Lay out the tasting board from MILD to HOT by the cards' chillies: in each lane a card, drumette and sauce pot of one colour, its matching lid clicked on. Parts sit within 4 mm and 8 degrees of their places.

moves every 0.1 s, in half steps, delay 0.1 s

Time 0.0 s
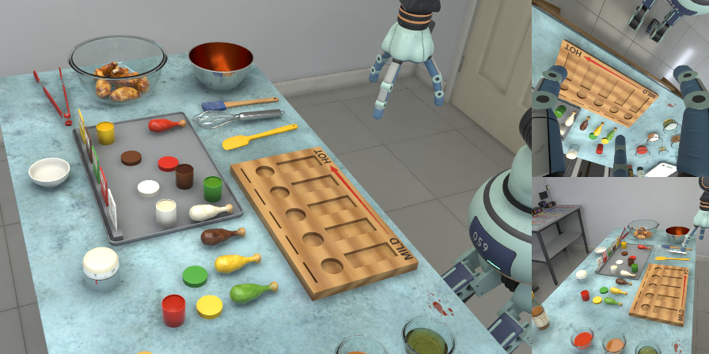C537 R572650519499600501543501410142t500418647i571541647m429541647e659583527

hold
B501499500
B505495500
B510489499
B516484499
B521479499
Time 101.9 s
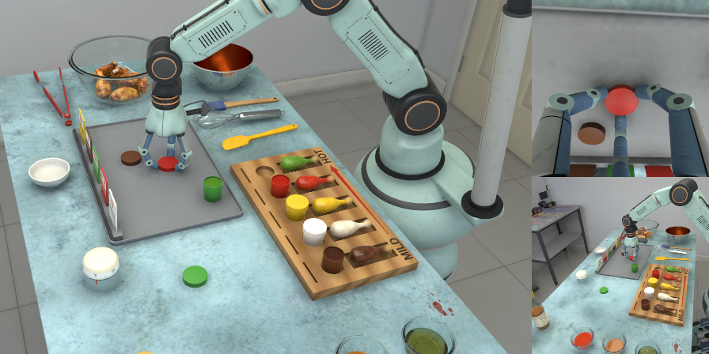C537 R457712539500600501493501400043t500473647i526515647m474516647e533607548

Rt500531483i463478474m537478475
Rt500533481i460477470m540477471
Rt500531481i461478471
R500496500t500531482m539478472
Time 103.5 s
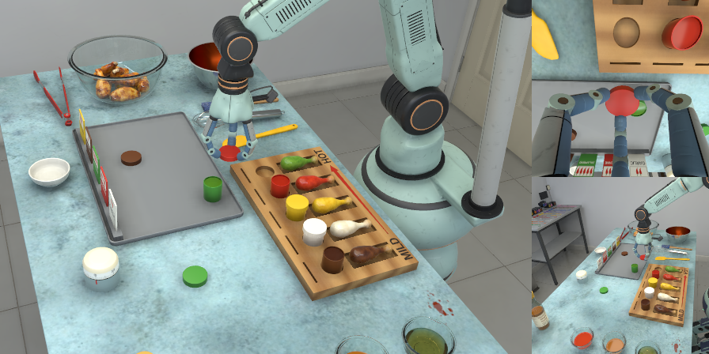C537 R494693525499600500491500400038t500476645i524515646m475515646e567587549

R594504465
R587512466501502497500
R563522475
R535526486
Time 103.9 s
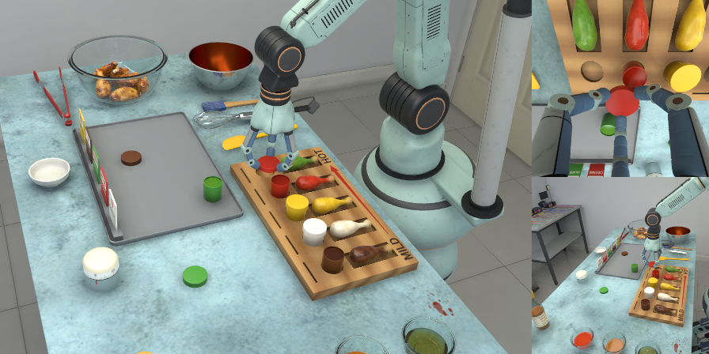C537 R515693517499600501489501401038t500476645i525515646m475515646e580584553

R515518494
hold
hold
R497508499t500529484i460479471m540479471
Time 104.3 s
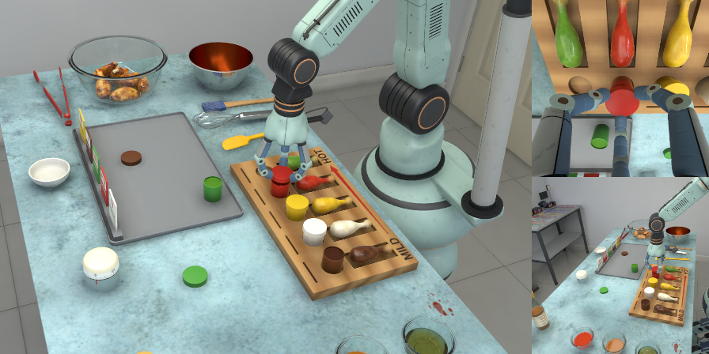C537 R520697515500600501489501401038t500476645i525515646m475515646e580584554

R497516499
R498518501
R500516500
R500510500
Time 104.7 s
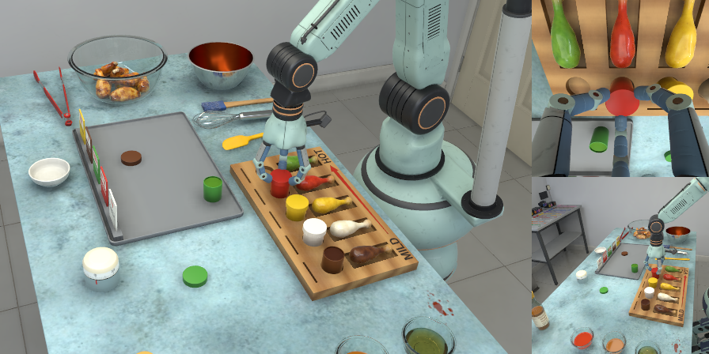C537 R519700515500600501489501401038t500476645i525515646m475515646e578584552

hold
hold
R500510500
R500520500
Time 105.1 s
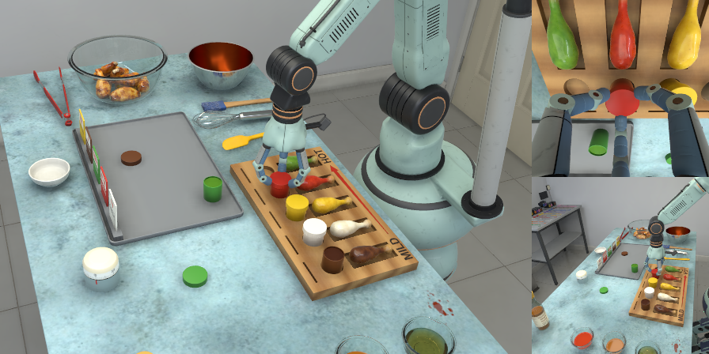C537 R519701515500600501489500401038t500476645i525515646m475515646e578584552

R500522500
R500528500t500530482i461477472m538477473
hold
hold
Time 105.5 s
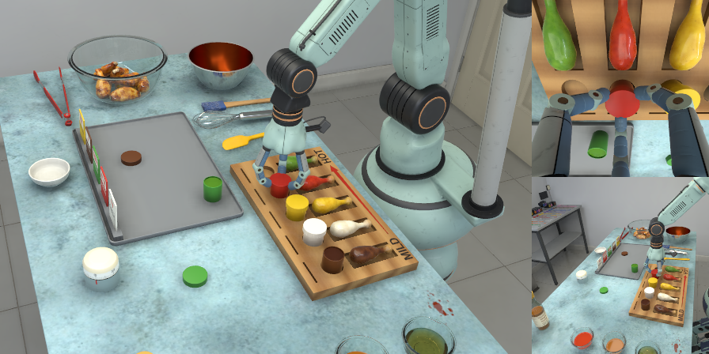C537 R519703515499600500489500401038t500476645i525514645m476515645e576585551

R501512502
R501500502
R500490500
R500480500
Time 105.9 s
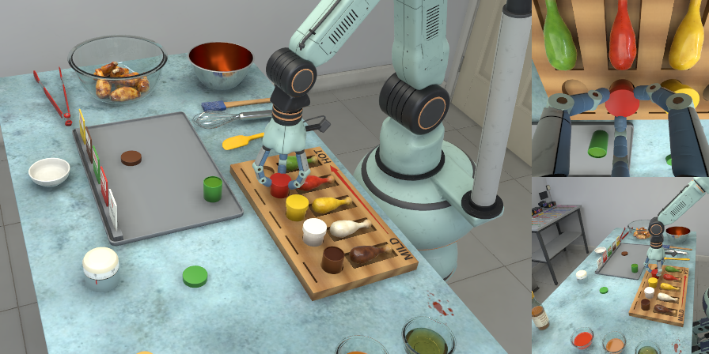C537 R519702515500600500489500401038t500476645i525514645m475514645e577585552

R500474500
R501476502
R500486500
R500494500
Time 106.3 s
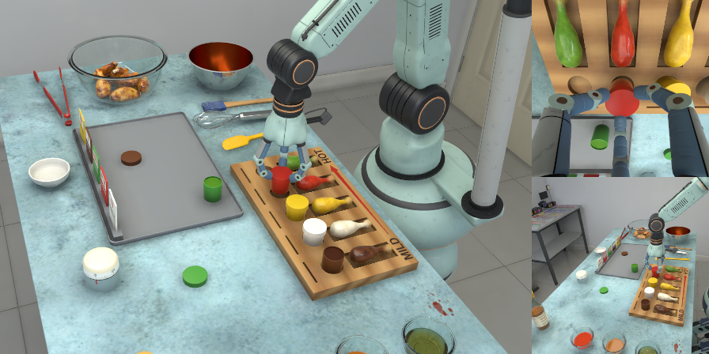C537 R519697515500600500489500401038t500476644i525514645m475514645e579584553

hold
hold
R500510500496500501500
R500520500494500502500
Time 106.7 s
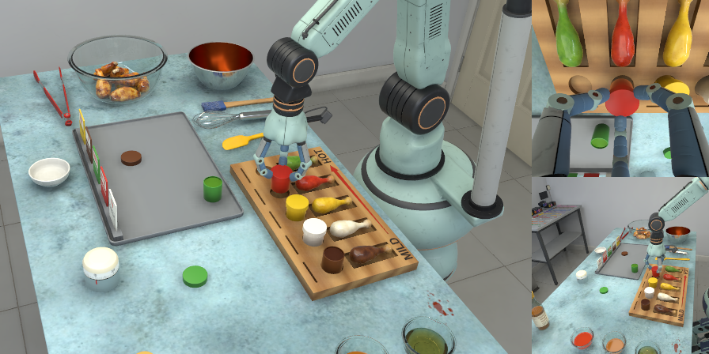C537 R519697515500600500489500401038t500476644i525514645m475514645e580584554

R502524499
R502522499498500501500t500524489i468482482m531482482
R499514498t500508497i488493496m512493496
Rt500499500i501500500m499500500
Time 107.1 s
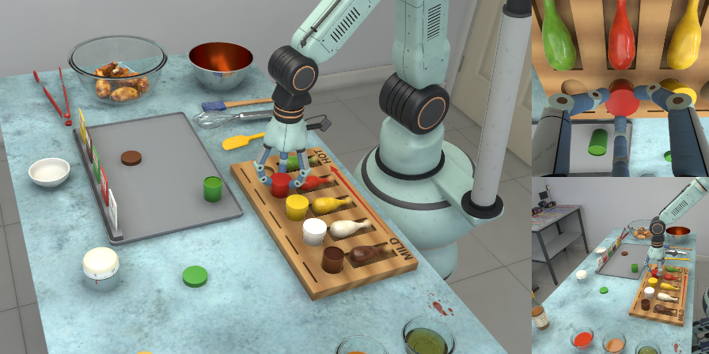C537 R519702515499600498489497401038t500476645i525514646m475515645e578584553

Rt500497500i502501500m497501500
Rt500496500i503502500m496502500
hold
Ri502501500
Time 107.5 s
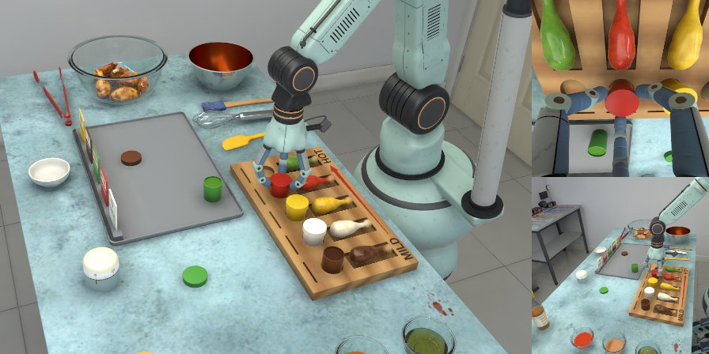C537 R519702515499600497489497401046t500472645i528515646m472516646e578584552

Rt500497500i501501500
Rt500496501i501501500
Rt500495501i501501500m499501500
hold
Rm499501501
hold
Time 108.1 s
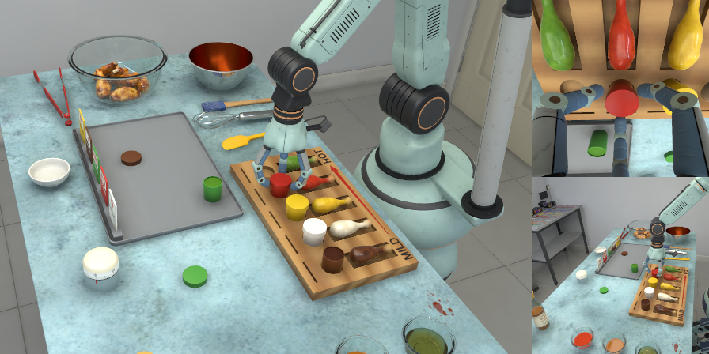C537 R519702515499600497489497401053t500465646i530517646m470518646e578584552

R500498500
R496482500
R487464501m501499499
R461456498m500499500
R431458495502500499500
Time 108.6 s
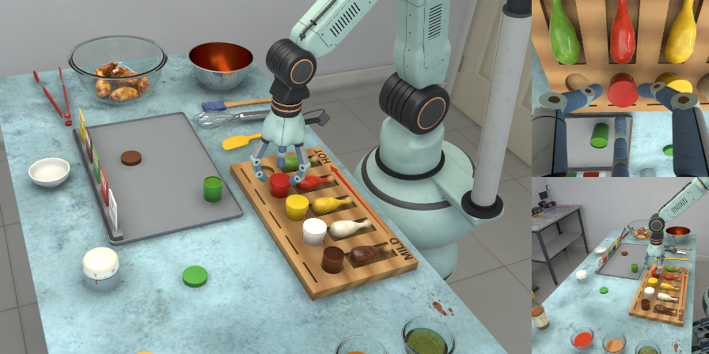C537 R517697515499600497489497401053t500465646i530517646m470518646e579584553

R410478495
R401500494502500499500
R399508495502500499500
R408510495502500499500
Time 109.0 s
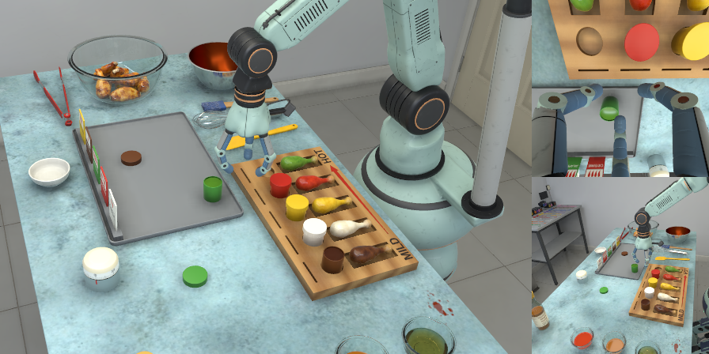C537 R497693514500600499489499401053t500465646i530517646m469517647e569587548

R428510496
R452508498
R478502500
R494500500501502502500
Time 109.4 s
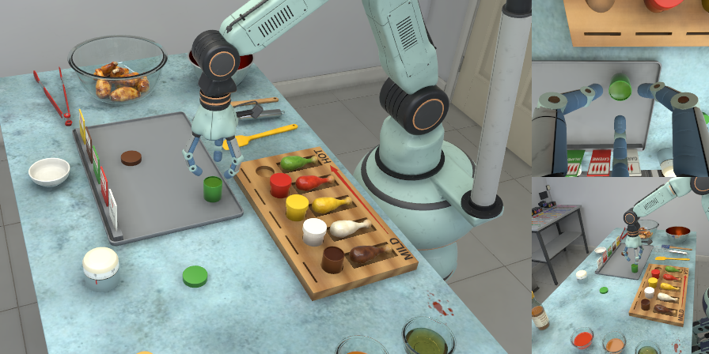C537 R484695513501600500489500401053t500465646i530517646m469517647e556592544

hold
hold
R500516500
R500532500
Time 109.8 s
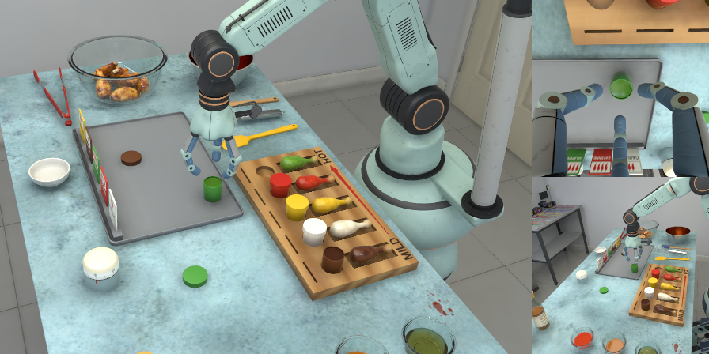C537 R483695513500600500488500401053t500465646i530517646m469517647e556593543

R499540498
R501538497t500504501i496498501m505498500
R500532500
R500528500t500504500m505498500
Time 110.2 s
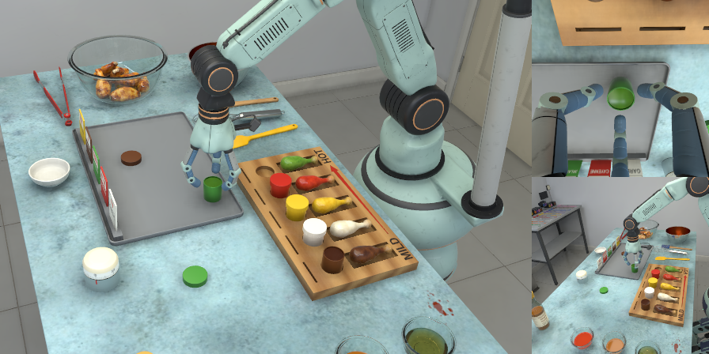C537 R483704513500600500488500401050t500467647i529516647m471516647e553594542

R500516500t500506500i495497500m505497500
Rt500506500i495497500m504497500
Ri495497500m504497500
Rt500505500i495497500m505497500
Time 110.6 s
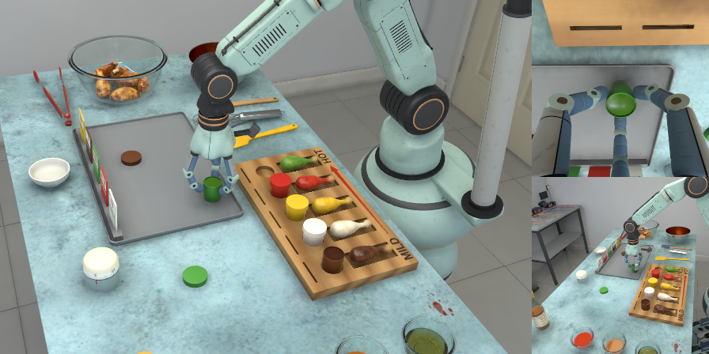C537 R483706513500600500488500401038t500473647i524514647m476513647e551596541

Rt500503499i496498499m504498499
Rt500507497i491495496m509495496
Rt500511495i486492493m513493493
Rt500512495i485492493m514492493
Rt500511496
hold
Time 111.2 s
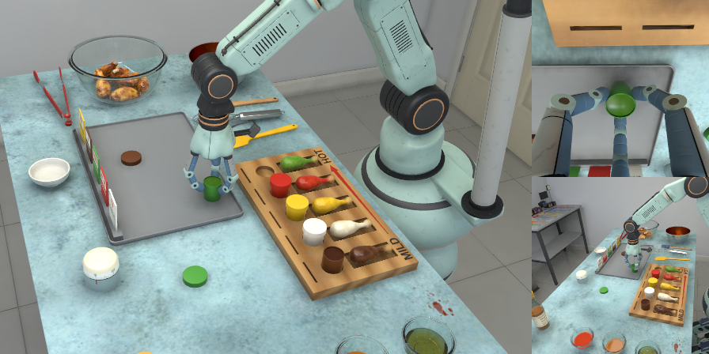C537 R483706513500600500488500401034t500475646i522512647m478512646e551595541

R500498500
R503482501
R506462504
R518442512
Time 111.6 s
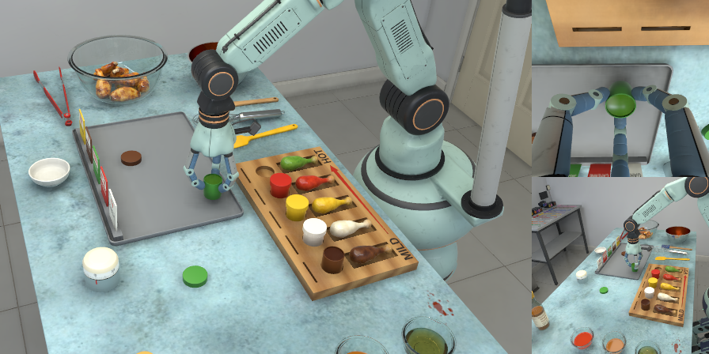C537 R484704513500600500488500401034t500475646i522513647m478512646e552595542

R532432522
R553440535
R568460546499498498500
R577478554
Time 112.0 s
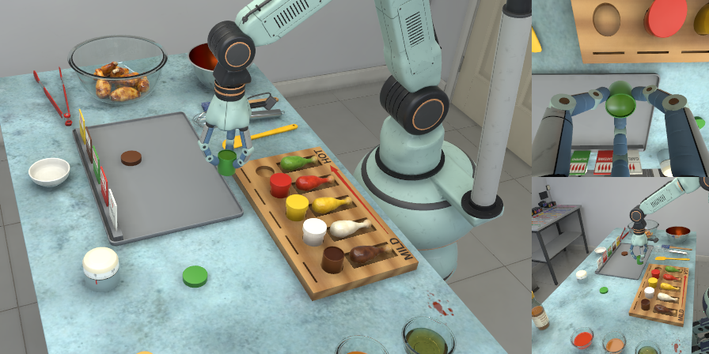C537 R492691519499600499489499401034t500475646i522513647m478512646e563589547

R579496553499500498500
R570520548
R557538540
R536544525
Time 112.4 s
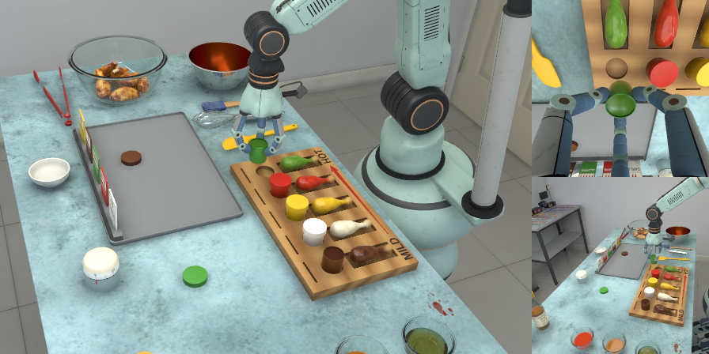C537 R508692530500600499489499401034t500475646i522513647m478512646e579584553

R514536509500500500500
R503522503i487491493
hold
hold
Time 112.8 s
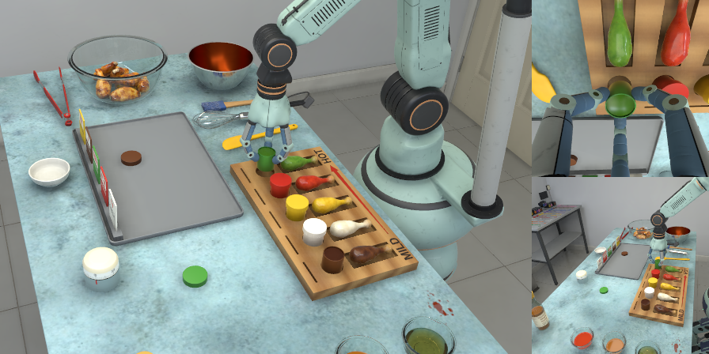C537 R511699532500600498489498401034t500475646i522512646m478512646e579584553

hold
R500512500
R500524500
R498528501
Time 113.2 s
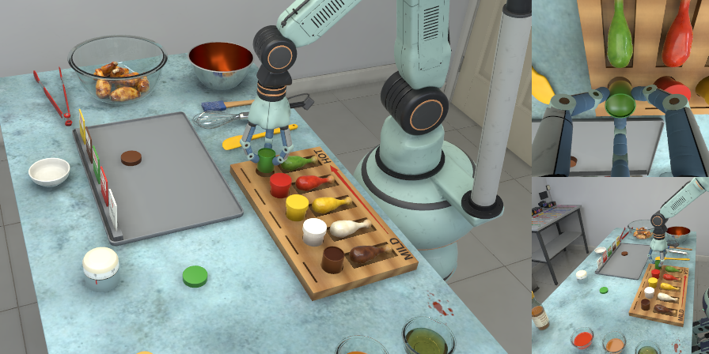C537 R512700532500600499489499401034t500475646i522512646m478512646e579584553

R498524501t500508497i490494496m510495496
R500514500t500503499i497498499m503498499
Rt500499500i501500500m499500500
Rt500497500i502501500m497501500
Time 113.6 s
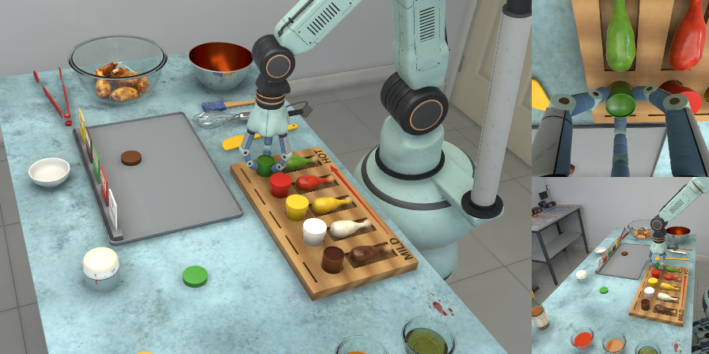C537 R511704532500600499489499401035t500475646i523513647m478513646e575585552

Rt500495500i504502500m496502500
Rt500492500i506504500m494503500
Rt500494500i505503500
Rt500497500i503502500m497502500
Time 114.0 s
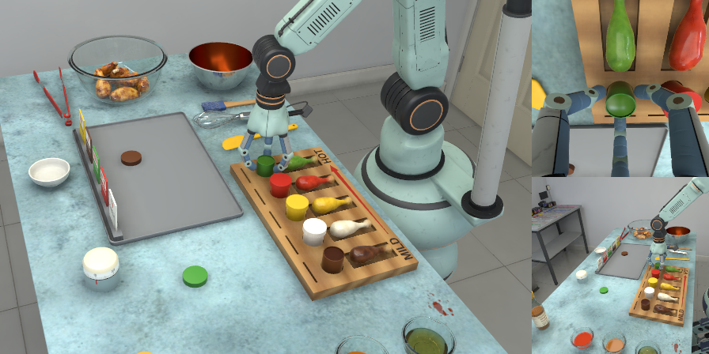C537 R511704532500600499489499401046t500468647i527515647m473515646e575585552

hold
hold
R500480500
R496458500t500495500i504503500m496503500
R471448503
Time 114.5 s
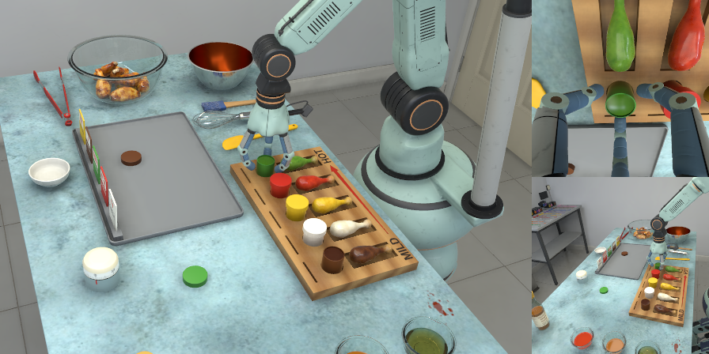C537 R511703532500600499489499401050t500467647i529516647m471516646e576585552

R441450508t500496500
R415468512m498501500
R400486514
R394496514
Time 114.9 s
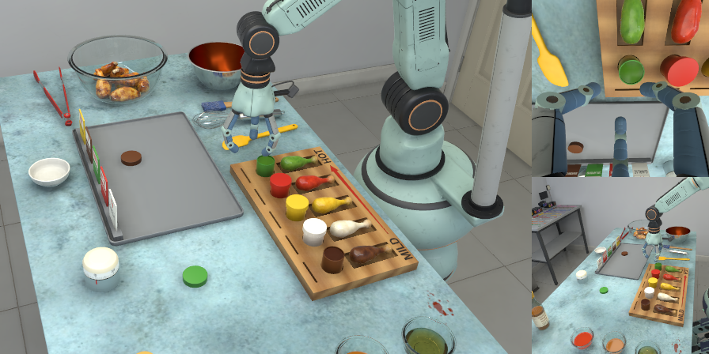C537 R500693534500600499489499401060t500462647i533519647m467519647e573585552

R396498513
R396498513
R397500512
R398500514503500501500
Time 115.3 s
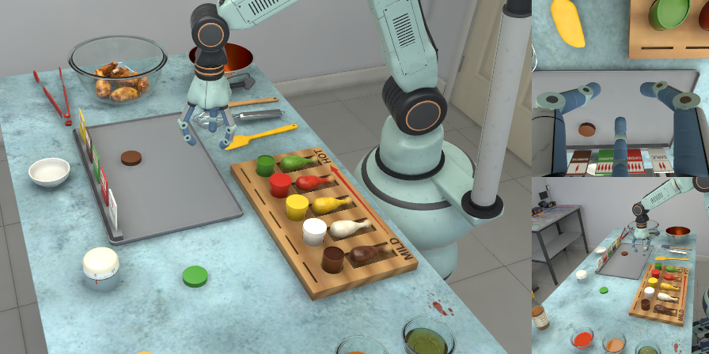C537 R477692537501600499489499401060t500462647i533519647m467519647e555592550

R396502515
R396506513
R397512512
R402526513
